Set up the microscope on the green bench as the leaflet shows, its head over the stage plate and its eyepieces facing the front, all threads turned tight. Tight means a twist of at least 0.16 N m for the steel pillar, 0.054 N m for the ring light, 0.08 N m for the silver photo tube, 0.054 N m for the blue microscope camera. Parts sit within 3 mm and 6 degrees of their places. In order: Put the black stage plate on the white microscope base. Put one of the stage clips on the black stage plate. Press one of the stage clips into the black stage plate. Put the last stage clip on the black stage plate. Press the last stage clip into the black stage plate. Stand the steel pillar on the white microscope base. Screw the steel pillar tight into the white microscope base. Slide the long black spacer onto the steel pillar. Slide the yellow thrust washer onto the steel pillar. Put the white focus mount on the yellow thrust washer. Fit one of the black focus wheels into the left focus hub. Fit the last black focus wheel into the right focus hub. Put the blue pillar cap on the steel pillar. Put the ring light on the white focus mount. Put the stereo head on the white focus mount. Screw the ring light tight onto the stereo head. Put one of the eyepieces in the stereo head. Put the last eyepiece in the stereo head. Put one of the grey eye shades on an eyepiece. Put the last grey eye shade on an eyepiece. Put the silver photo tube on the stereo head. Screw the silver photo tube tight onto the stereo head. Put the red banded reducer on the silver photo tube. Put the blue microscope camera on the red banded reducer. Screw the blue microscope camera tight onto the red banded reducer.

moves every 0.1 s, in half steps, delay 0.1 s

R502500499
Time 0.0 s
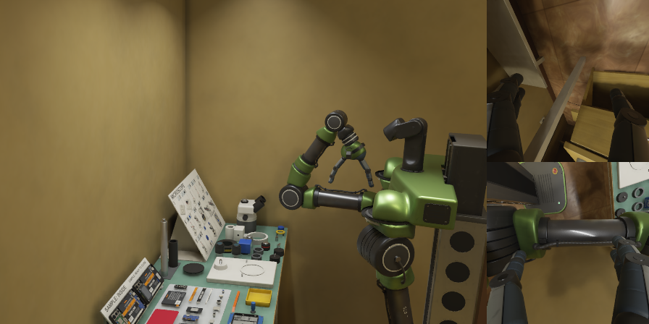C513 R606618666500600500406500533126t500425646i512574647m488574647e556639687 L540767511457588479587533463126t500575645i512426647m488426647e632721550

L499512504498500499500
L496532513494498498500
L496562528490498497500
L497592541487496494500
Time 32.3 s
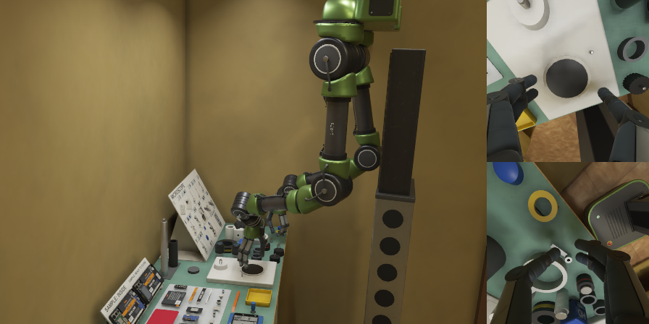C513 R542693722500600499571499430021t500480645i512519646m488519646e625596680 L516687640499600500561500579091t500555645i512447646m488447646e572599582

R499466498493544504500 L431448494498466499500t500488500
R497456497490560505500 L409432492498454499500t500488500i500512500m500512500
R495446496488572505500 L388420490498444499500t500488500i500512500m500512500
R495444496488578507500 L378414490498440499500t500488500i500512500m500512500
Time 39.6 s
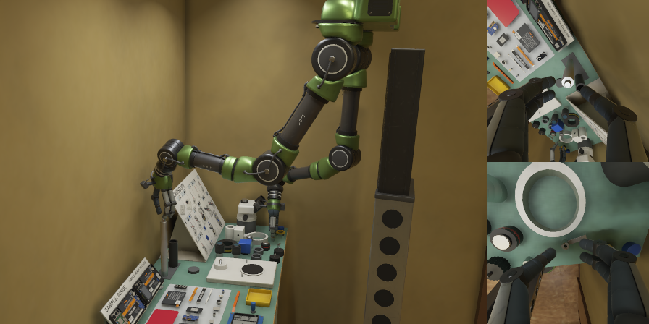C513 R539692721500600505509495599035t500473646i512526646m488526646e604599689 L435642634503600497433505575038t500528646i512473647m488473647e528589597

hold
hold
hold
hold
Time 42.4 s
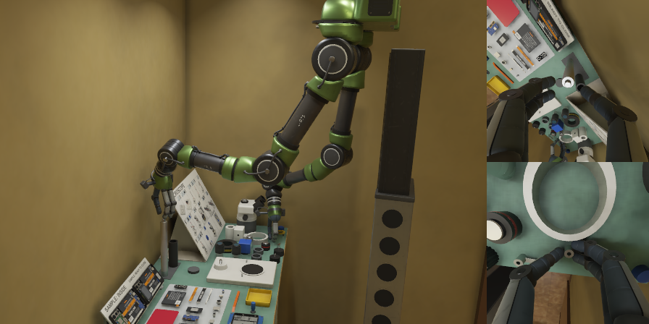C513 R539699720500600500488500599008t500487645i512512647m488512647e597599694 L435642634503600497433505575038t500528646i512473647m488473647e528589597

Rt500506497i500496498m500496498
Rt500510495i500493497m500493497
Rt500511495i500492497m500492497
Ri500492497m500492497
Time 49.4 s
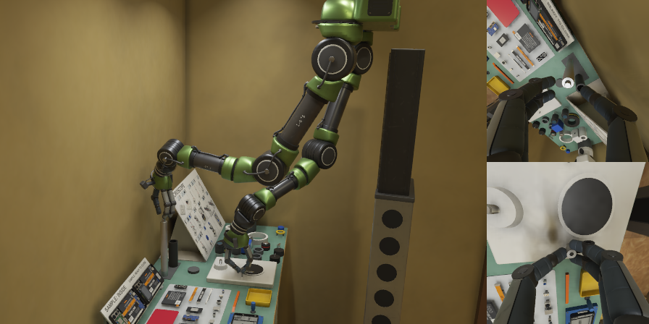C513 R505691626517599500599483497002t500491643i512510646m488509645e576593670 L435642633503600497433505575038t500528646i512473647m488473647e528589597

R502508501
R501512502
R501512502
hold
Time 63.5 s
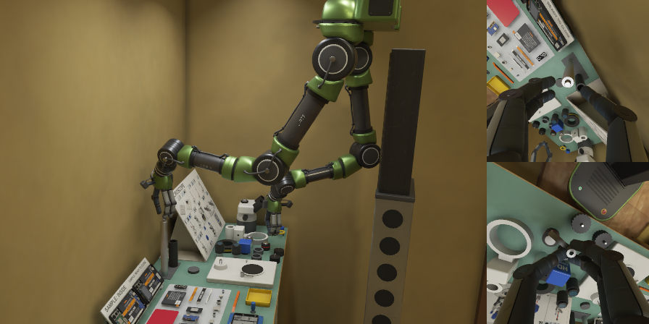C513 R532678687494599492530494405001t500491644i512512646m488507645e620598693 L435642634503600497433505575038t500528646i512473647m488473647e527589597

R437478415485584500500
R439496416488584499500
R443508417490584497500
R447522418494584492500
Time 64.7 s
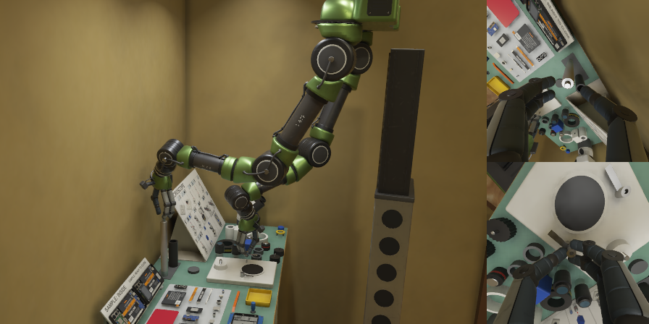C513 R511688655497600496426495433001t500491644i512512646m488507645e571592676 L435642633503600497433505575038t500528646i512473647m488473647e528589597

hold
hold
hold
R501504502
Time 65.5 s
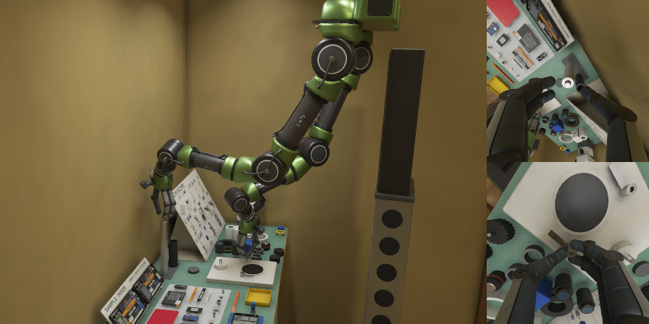C513 R511690656497600495425494434001t500491644i512512646m488507645e570592676 L435642633503600497433505575038t500528646i512473647m488473647e528589597

R501508502
R502506501
R502510501
R502510501
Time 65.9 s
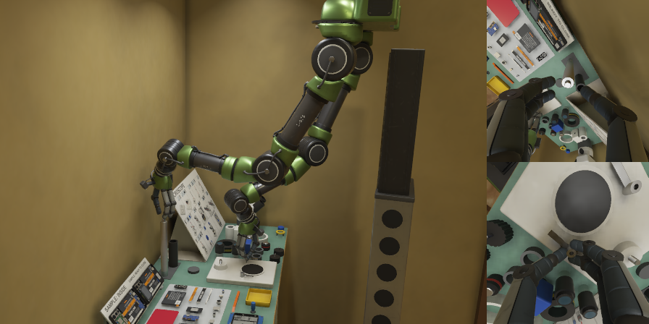C513 R511692656498600494425494434001t500491644i512512646m488507645e569592676 L435642633503600497433505575038t500528646i512473647m488473647e528589597

R502512501
hold
hold
R502500501
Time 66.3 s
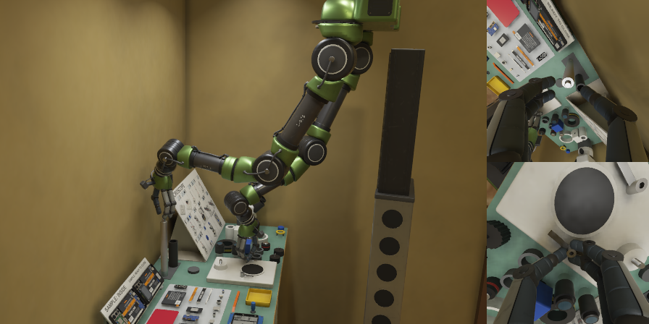C513 R511694656498600493425494434001t500491644i512512646m488507645e568591675 L435642633503600497433505575038t500528646i512473647m488473647e528589597

hold
hold
Rt500508497i500488496
hold
hold
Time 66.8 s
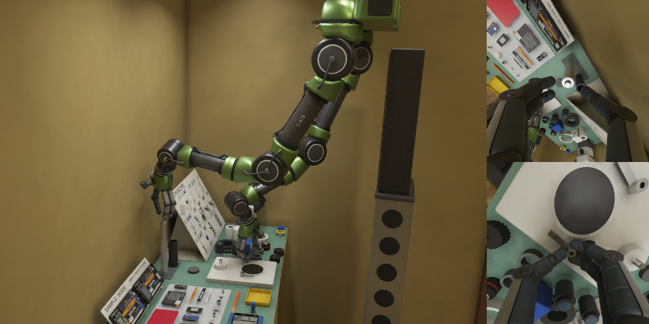C513 R511694656498600493425494434001t500491644i512511646m488507645e568591675 L435642633503600497433505575038t500528646i512473647m488473647e528589597

R503498503t500506497i500490496m500497499
Rt500504498i500492496m500499499
Rm500499500
Rt500505498i500491496m500498499
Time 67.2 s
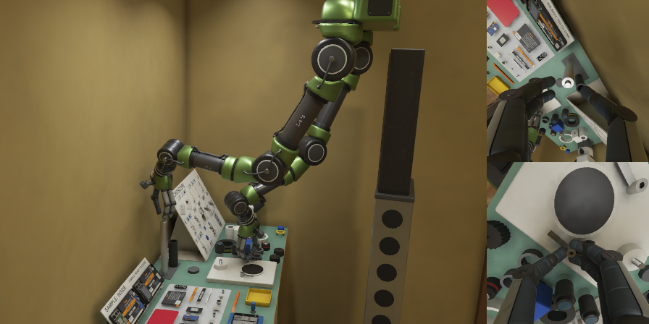C513 R511694656497600493425494434002t500491644i512511646m488508645e568591675 L435642633503600497433505574038t500528646i512473647m488473647e528589597

Rt500507497i500490496m500496498
Rt500508497i500489496m500494498
Rt500506498i500491497m500496499
Rt500502499i500497499m500499500
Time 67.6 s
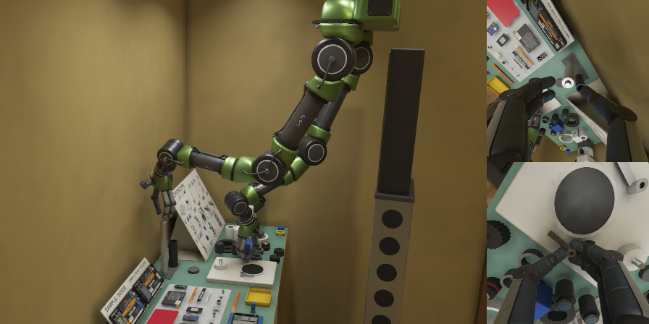C513 R511694656498600493425494434001t500491644i512512646m488507645e568591675 L435642633503600497433505575038t500528646i512473647m488473647e528589597

Rt500499500i500501500m500502500
Rt500497500i500502500m500503500
Rt500496500i500503499m500504500
R502498501t500495500i500503499m500505500
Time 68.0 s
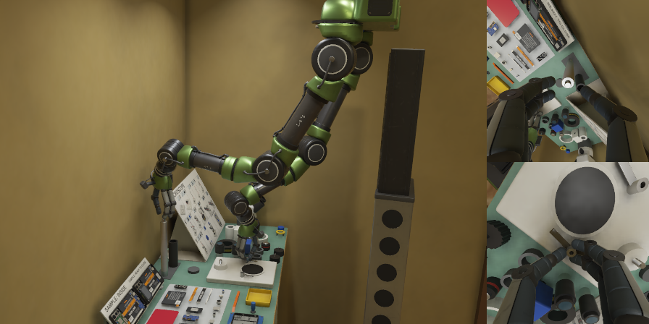C513 R511694657498600494425494434007t500488644i512515647m488510645e568591675 L435642633503600497433505575038t500528646i512473647m488473647e528589597

Rt500494501i500504500m500508501
Rt500495501i500504500m500507501
Rt500496501
Ri500501500
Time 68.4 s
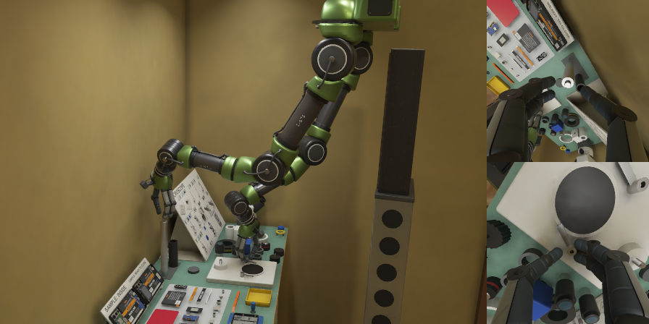C513 R511694657498600494425494434019t500482645i512519646m488517646e568591675 L435642633503600497433505575038t500528646i512473647m488473647e528589597

Ri500499500
hold
R502496501
R502486501
R502474501
R494470492504500499500
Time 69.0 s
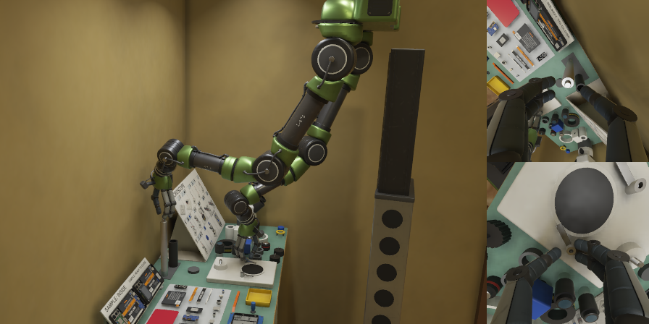C513 R511692657498600494425494434019t500481645i512518646m488518646e569592676 L435642633503600497433505575038t500528646i512473647m488473647e528589597

R486474483507500498500
R476482474509500496500
R476492474509500496500
R483496480
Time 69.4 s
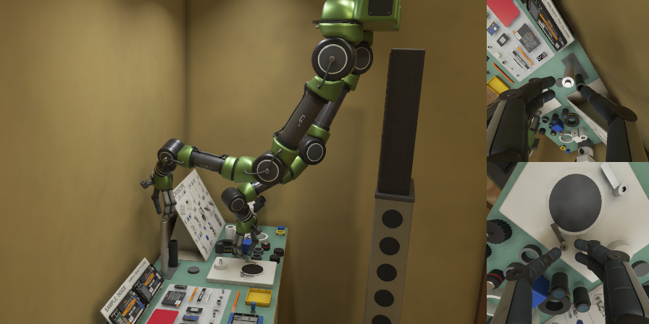C513 R507689653499600499425499434019t500481645i512518646m488518646e564589672 L435642633503600497433505575038t500528646i512473647m488473647e528589597

hold
hold
hold
R503498503500500500500
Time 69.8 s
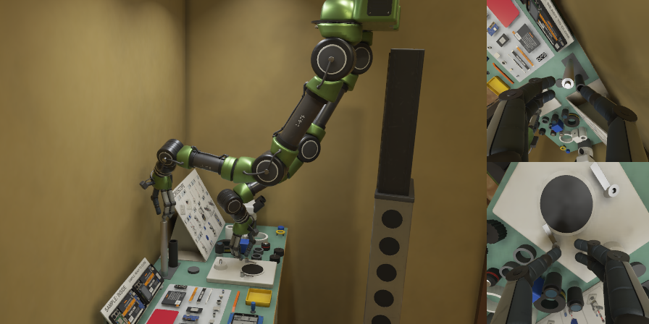C513 R506689652500600499425499434019t500481645i512518646m488518646e561587670 L435642633503600497433505575038t500528646i512473647m488473647e528589597

hold
R508498494494500505500
R520498481485500516500
R536498471478500525500
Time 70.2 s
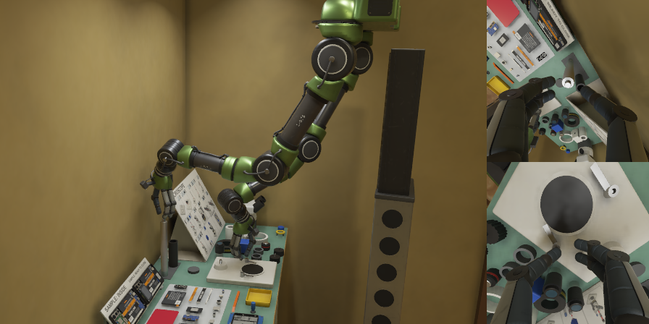C513 R508689650495600495425493434019t500481645i512518646m488518646e565589672 L434642633503600497433505575038t500528646i512473647m488473647e528589597

R542502469475500530500
R536508475478500525500
R521520485
R509522496494500507500
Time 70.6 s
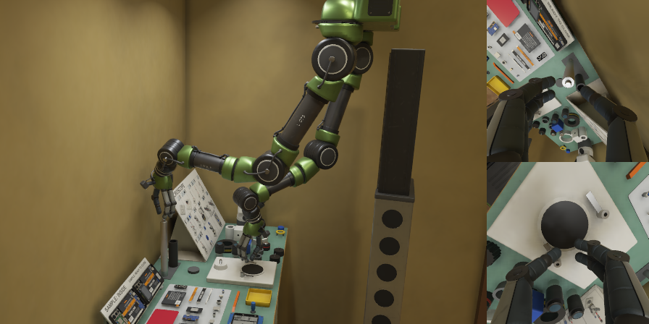C513 R513690646482597484427476436019t500481645i512518646m488518646e580596678 L435641633503600497433505574038t500528646i512473647m488473647e528589597

R507516506
R509508511
R511502514
R511498512
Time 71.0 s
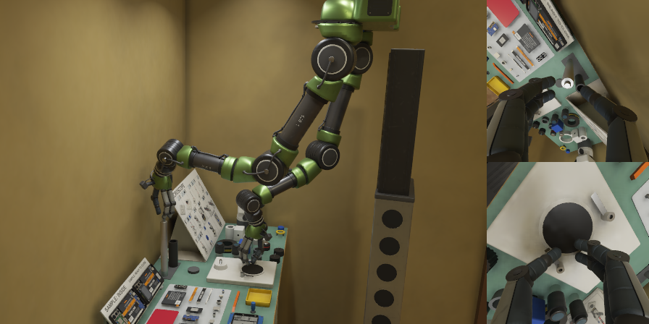C513 R513692647482597484427476436019t500482645i512518646m488518646e581596678 L434642633503600497433505575038t500528646i512473647m488473647e528589597

R511498514
R509498511t500499500
hold
R501492502
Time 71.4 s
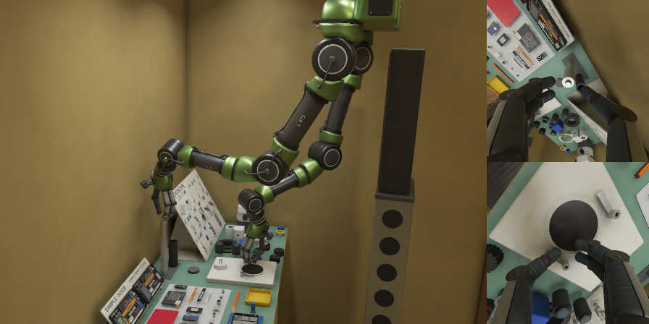C513 R515692649482597484427476436020t500481645i512518646m488518646e583596680 L435642633503600497433505575038t500528646i512473647m488473647e528589597

R498478501501500498500
R486474504507500492500
R472480509516500482500
R459490511524500476500
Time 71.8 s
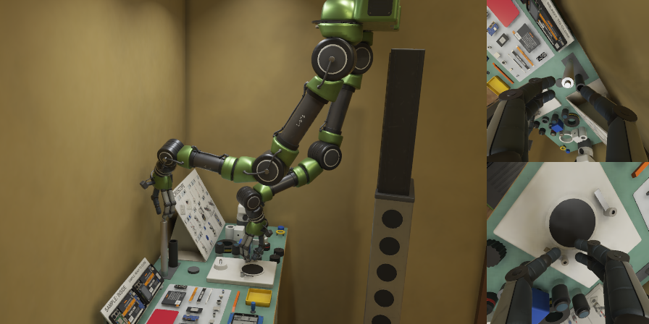C513 R513689650486598487426481435020t500481645i512518646m488518646e580596678 L435641633503600497433505575038t500528646i512473647m488473647e528589597

R454496514525500472500
R464496510521500479500
R481496507512500487500
hold
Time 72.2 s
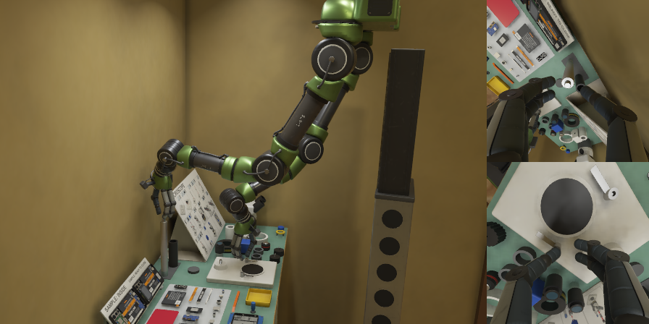C513 R506689652500600499425499434020t500481645i512518646m488518646e561587671 L434642633503600497433505575038t500528646i512473647m488473647e528589597

hold
hold
hold
R515498504492478506500
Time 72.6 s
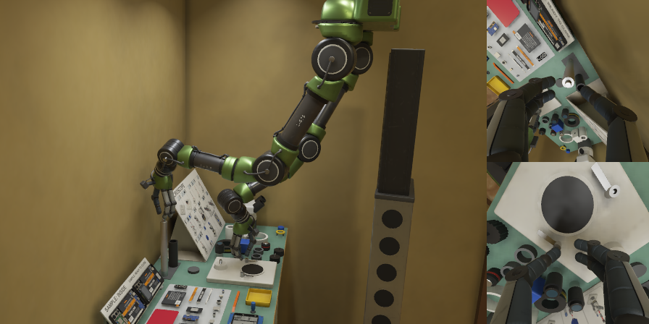C513 R507689652500600500425500434020t500481645i512518646m488518646e561587670 L435641633503600497433505575038t500528646i512473647m488473647e528589597

R529498508483458510500
R548496514477438516500
R554494516474434517500
R552500515476438518500
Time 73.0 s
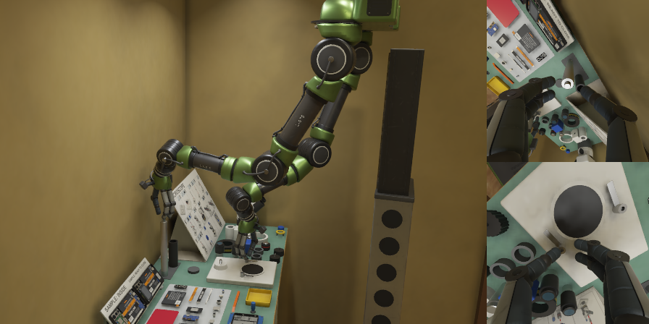C513 R512688653495599487447486416020t500481645i512518646m488518646e578595678 L434642633503600497433505575038t500528646i512473647m488473647e528589597

R540512512480450513500
R523524507487468509500
R510530501
R502522494
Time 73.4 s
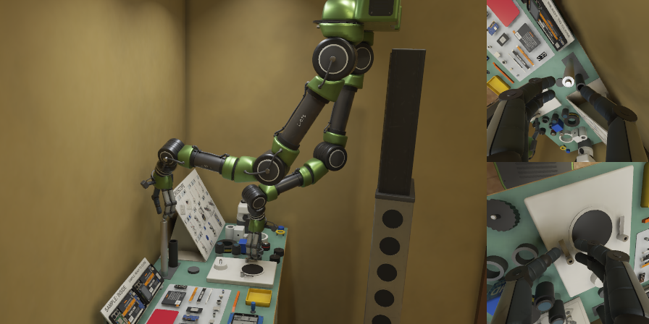C513 R517692654493597477469476408020t500481645i512518646m488518646e588598683 L435642634503600497433505575038t500528646i512473647m488473647e528589597

R501512490
hold
R504496495
R504484499
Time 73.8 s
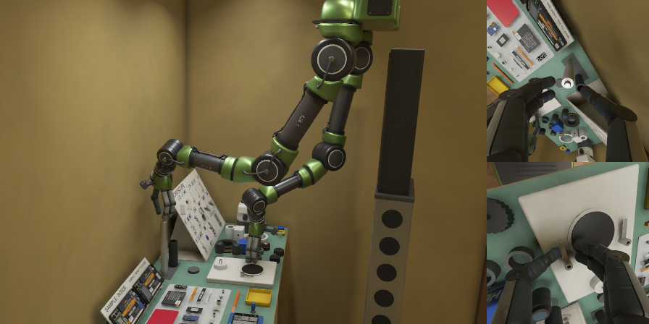C513 R517693653493597477469476408020t500481645i512518646m488518646e587598682 L435642633503600497433505575038t500528646i512473647m488473647e528589597

R500472500502504501500
R488472499507520496500
R472480496515540490500
R459490492521556485500
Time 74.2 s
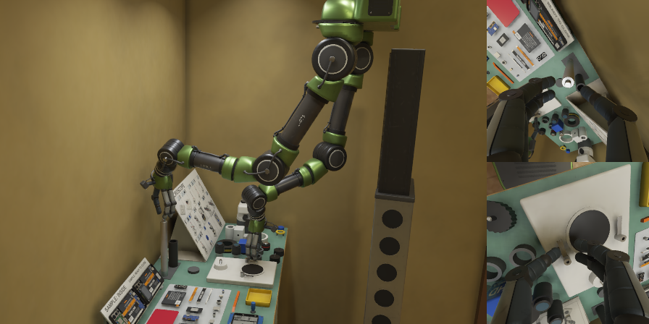C513 R515689653493598483456481412020t500481645i512518646m488518646e585597681 L435641634503600497433505574038t500528646i512473647m488473647e528589597

R456496493526562483500
R456498493523560484500
R464496496521552485500
R478496498513536491500
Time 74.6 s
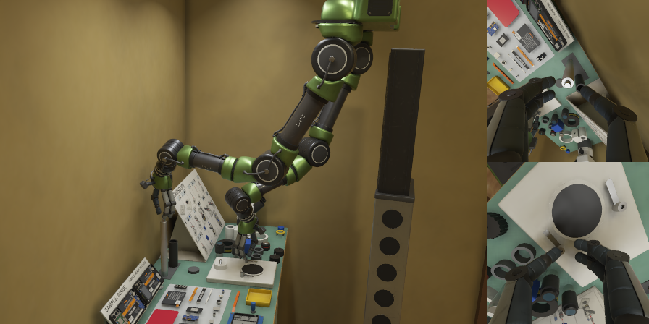C513 R507689652499600498428497430020t500481645i512518646m488518646e566590672 L434642633503600497433505575038t500528646i512473647m488473647e528589597

hold
R501498502502506499500
hold
hold
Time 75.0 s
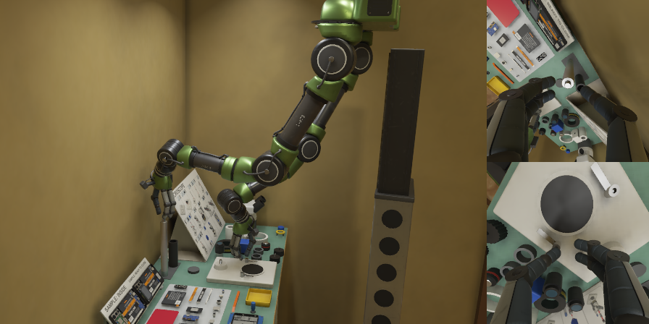C513 R507689652500600500425500434020t500481645i512518646m488518646e561587670 L435642633503600497433505575038t500528646i512473647m488473647e528589597

hold
R501504498
R501510498
R501516498
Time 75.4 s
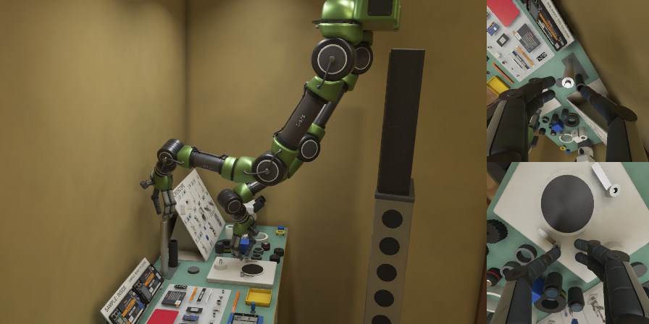C513 R506690652500600500425500434020t500481645i512518646m488518646e560586670 L435642633503600497433505575038t500528646i512473647m488473647e528589597

R502522501
R502526501
R504532501
R504530501
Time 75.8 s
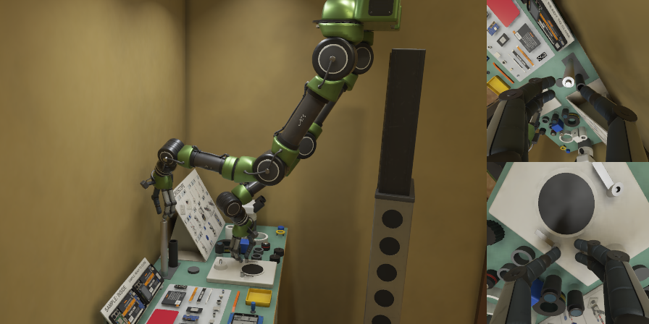C513 R506691652501600501425502434020t500481643i512518646m488518646e554582667 L436641633503600497433504575038t500528646i512473647m488473647e528589597

Rt500500503
hold
Rt500500504
Rt500500504
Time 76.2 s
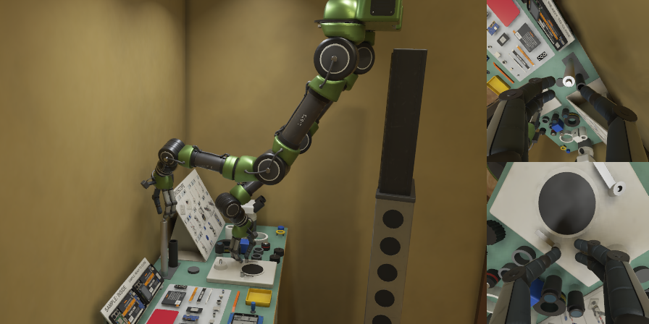C513 R506691652502600502425503434020t500481643i512518646m488518646e550579665 L435641633503600497433505575038t500528646i512473647m488473647e527588597

Rt500500505
hold
hold
R504516501t500500504 L498518501
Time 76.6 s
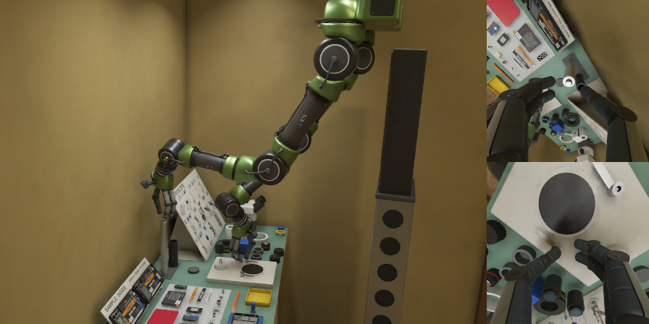C513 R506691652503600502425503434020t500481645i512518646m488518646e550578665 L435641633503600497433504575038t500528646i512473647m488473647e527589597

R504504501 L498538501500498500500
R505498504 L499552502
R505494504 L501554502
R506494502 L504550501
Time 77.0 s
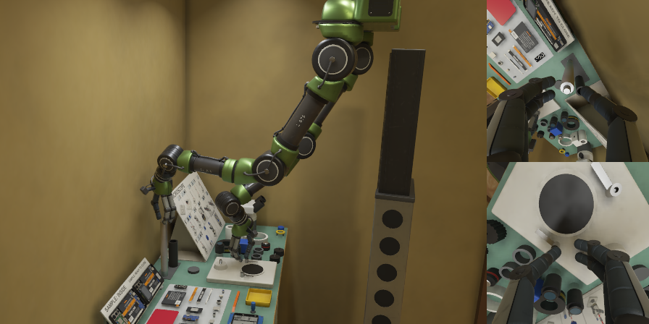C513 R506690652502600501425502434020t500481648i512518646m488518646e557585668 L434649634503600497433505574038t500528646i512473647m488473647e527589597

Rt500500499 L504546501
Rt500500498 L504530499
R504498501t500500497
hold
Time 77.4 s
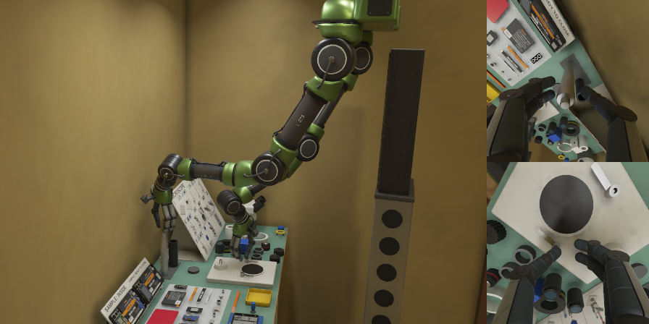C513 R506689652500600500425500434019t500481646i512518646m488518646e560586670 L435655633503600497433504574038t500528646i512473647m488473647e527589597

hold
hold
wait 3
L505498504
hold
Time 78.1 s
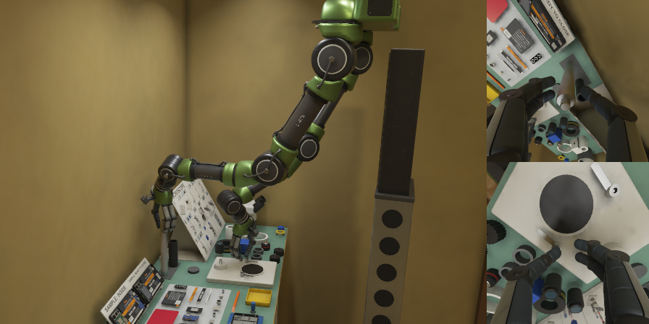C513 R506689652500600500425500434020t500481646i512518646m488518646e560586670 L435655634503600497433504574038t500528646i512473647m488473647e527589597

hold
hold
Lt500496500i500505500m500505500
Lt500495500i500506500m500506500
Lt500495500i500506500m500506500
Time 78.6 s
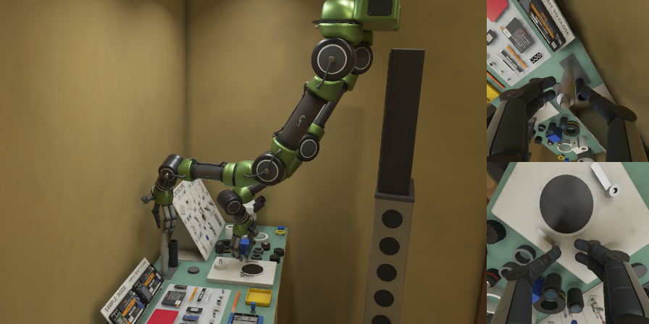C513 R506689652500600500425500434020t500481646i512518646m488518646e560586670 L435655634503600497433504574032t500525646i512476647m488477647e528589597

Lt500495500i500506500m500506500
Lt500495500i500506500m500506500
Lt500495500i500506500m500506500
Lt500495500i500506500m500506500
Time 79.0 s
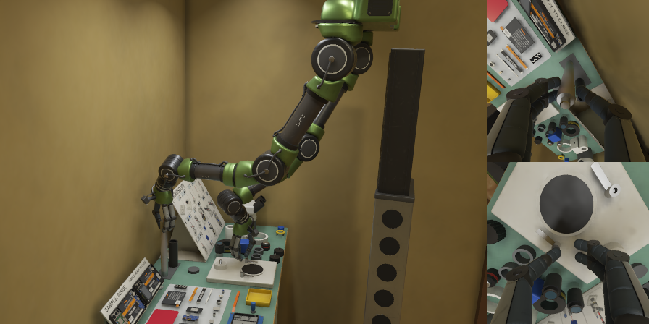C513 R506689652500600500425500434020t500481646i512518646m488518646e560586670 L435655634503600497433504574020t500520646i512482647m488483647e528589597

Lt500499500i500502500m500506500
Lt500487495i500511496m500511496
Lt500473486i500521490m500520490
R502494501 Lt500468482i500525487m500524487
R502478501499498502500 Lt500470483i500524488
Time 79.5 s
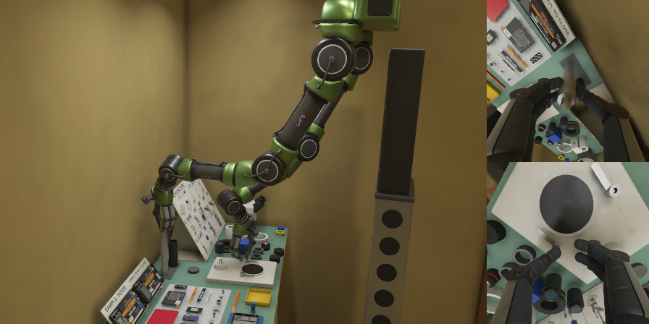C513 R506689652500600500425500434020t500481646i512518646m488518646e560586670 L435655634503600497433505574014t500517644i512485647m488486647e528589597

R504456501499498504500 L502494501i500525488m500524488
R503436503496490507500 L502478501t500470484
R501428504495482511500 L508456502t500470483i500526487
R494438507491460518500 L526432505t500468481i500527486m500526486
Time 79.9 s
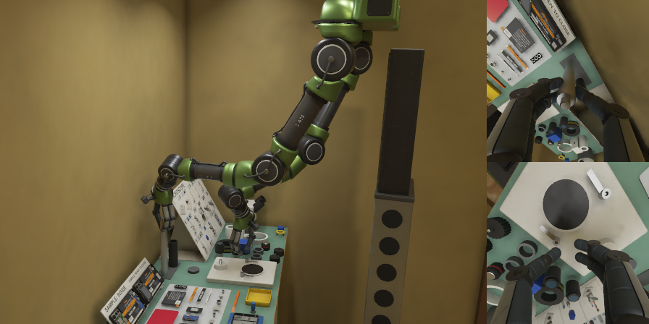C513 R506679652496600497430495429020t500481646i512518646m488518646e569591674 L435652634503600497433505574014t500517644i512485646m488487646e528589597

R489456509487442523500 L550420513498502499500t500467480i500529485m500527485
R486474511486428527500 L584414520496502499500
R486484513485422529500 L611420526494502498500m500528485
R486494513485420531500 L631430528494502498500
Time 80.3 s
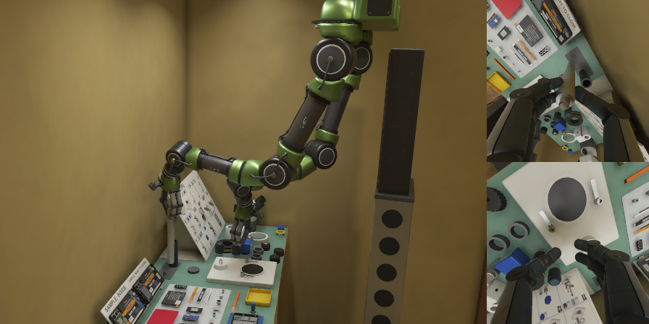C513 R503675653486598486460482410020t500481646i512518646m488518646e581596679 L446640636503600495433506574013t500516644i512485646m488486646e537593596

R484504512485418531500 L641444531495502496500
R484516512485418529500 L645464532495500496500
R484526512487418530500 L645484532495500496500
R484538512485420529500 L635510529495498496500
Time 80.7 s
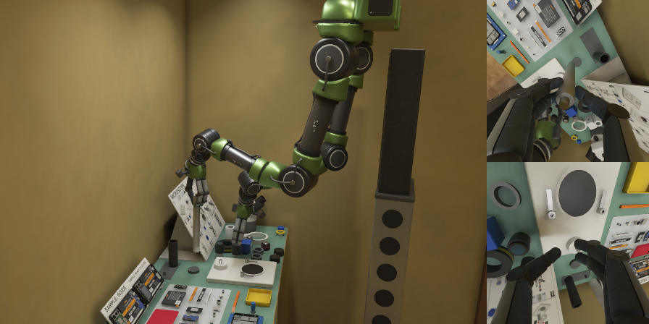C513 R500677655480593469509470405020t500481646i512518646m488518646e591598685 L470633641504600492434509575013t500516644i512485646m488486646e553598593

R484546512485420529500 L617526526
R485556510486426527500 L580540517
R485560508486436525500 L543542510
R490560505491458518500 L516530503
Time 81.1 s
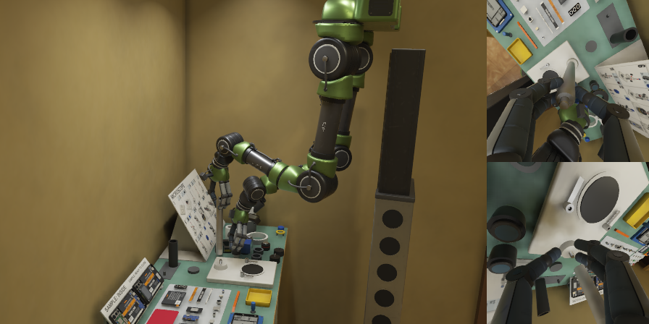C513 R497686656484586452557468424020t500481646i512518646m488518646e594599687 L486640645505599491433510574013t500516644i512485646m488486646e564599588

R495554503495478511500
R499534502
R502518501
R504512501
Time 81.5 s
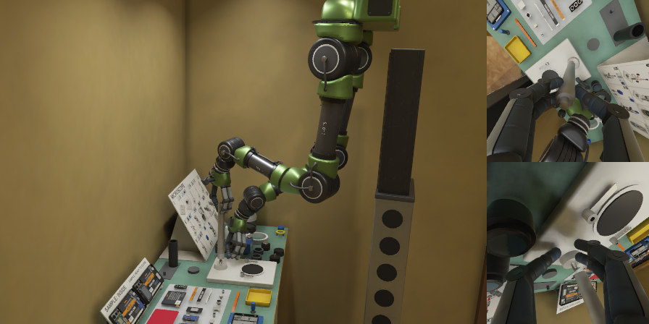C513 R496692657484585450563469428020t500481646i512518646m488518646e591598687 L486641644506599491433511574013t500516644i512485646m488486646e564599588

R504514499500500500500
R502518499 L502498501
R502520499
R504520499t500498501 L500498500
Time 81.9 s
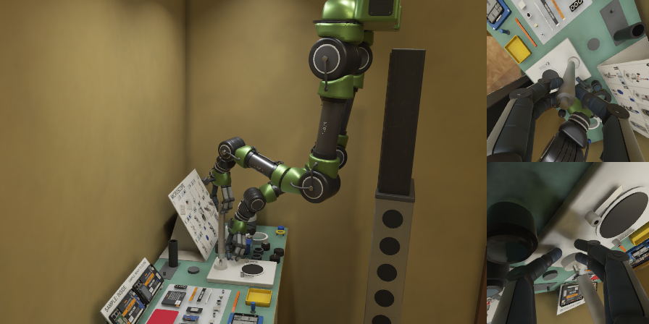C513 R496694657484585450563470428017t500484644i512518646m488518646e589598686 L486641645506599491433511574013t500516644i512485646m488486646e564599588

Rt500496502
Rt500494503
Rt500492503
Rt500490504
Rt500489504
Rt500488505
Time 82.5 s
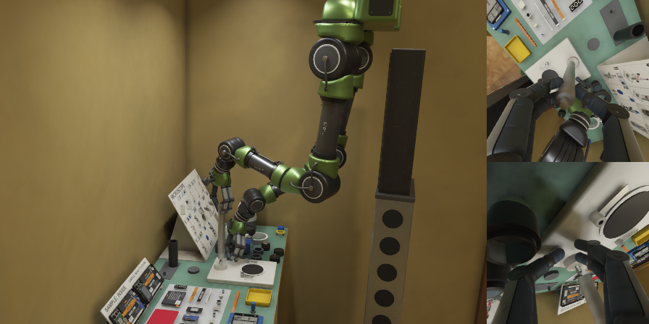C513 R495694657483585450563470428014t500486643i512518646m488518646e589598686 L486641645506599491433511574013t500516644i512485646m488486646e564599588

Rt500487505
Rt500485505 L498496499
Rt500484505 Lt500468482
Rt500483505
Rt500482506
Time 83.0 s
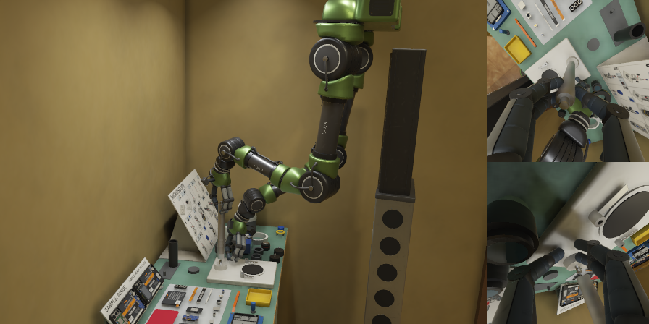C513 R495694656483585450563470428015t500486644i512518646m488518646e589598686 L486641644506599491433511574013t500516644i512485646m488487646e564599588

Rt500481506
Rt500480506
Rt500479505
Rt500478505
Rt500478505
Rt500477505
Rt500476505
Rt500475505
